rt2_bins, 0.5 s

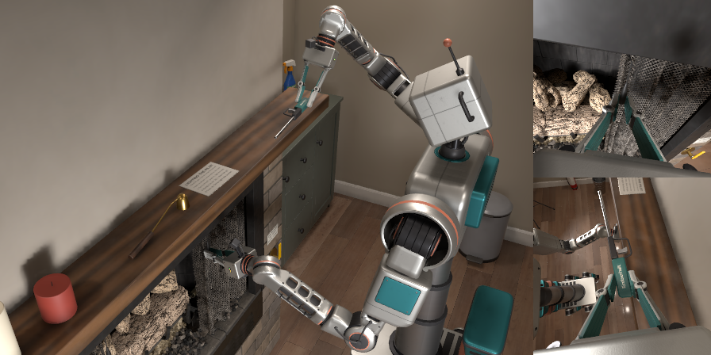R 525 -12 1462, 11 50 -86, 99 2 14, 28. L 700 324 999, 93 -24 -28, -25 -97 -1, 14. Camera -143 1505 2221, 40 -74 -54, -88 -47 0

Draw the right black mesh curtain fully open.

0 128 128 128 128 128 128 255 128 53 128 129 128 98 255
